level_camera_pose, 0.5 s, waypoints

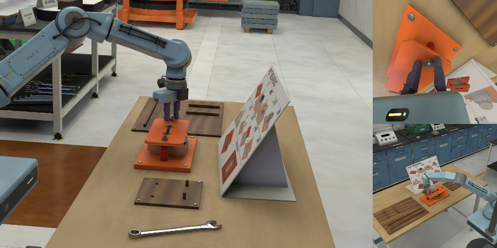R -12 556 1837, 1 100 -1, 73 0 68, 27. Base. Camera 641, 1 30 95, 100 -4 0
R497639709501600499573500568027 B500500500

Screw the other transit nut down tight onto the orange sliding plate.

R494639710501600499471501596027
